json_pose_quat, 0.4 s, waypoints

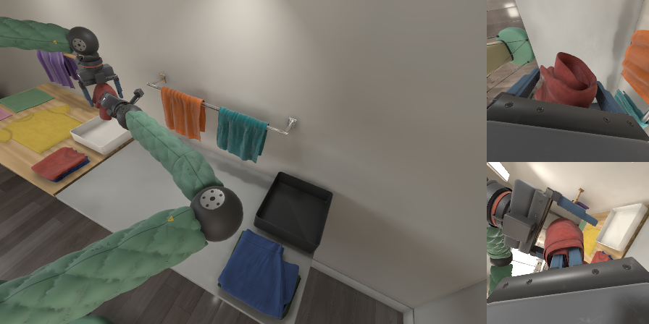R 792 100 524, 34 94 -8, 61 -29 -74, 6. L 797 125 504, -3 -8 -100, 94 -34 0, 101. Base. Camera 288 -693 1011, 66 26 -70, 45 -89 9
{"right": {"position": [0.792, 0.100, 0.524], "rotation": [0.580, -0.722, -0.141, -0.349], "gripper": 0.006}, "left": {"position": [0.797, 0.125, 0.504], "rotation": [0.025, 0.818, 0.573, -0.034], "gripper": 0.101}, "base": [0.000, 0.000, 0.000]}

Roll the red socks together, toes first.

{"right": {"position": [0.792, 0.099, 0.524], "rotation": [0.581, -0.723, -0.139, -0.348], "gripper": 0.004}, "left": {"position": [0.797, 0.124, 0.504], "rotation": [0.022, 0.821, 0.570, -0.035], "gripper": 0.096}, "base": [0.000, 0.000, 0.001]}
